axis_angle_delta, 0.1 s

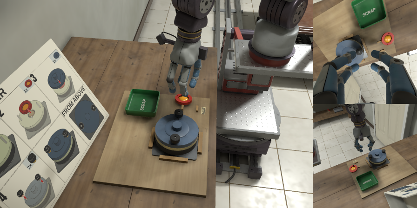R 708 -312 165, 5 -4 -100, -93 35 -6, 34, tips 18 -27 147, 18 23 147, -18 23 147, -18 -23 147. Base. Camera 1399 -283 720, -73 -11 -67, -15 99 0

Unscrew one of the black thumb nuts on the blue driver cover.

position: 1.5 -0.2 -0.8; rotation: 0.38 0.36 -0.85 5.7; gripper: 1.6; thumb: 0.0 1.1 -0.4; index: 0.0 -1.8 -0.7; middle: 0.0 -1.8 -0.7; ring: 0.0 1.8 -0.7
base: 0.0 0.0 0.0
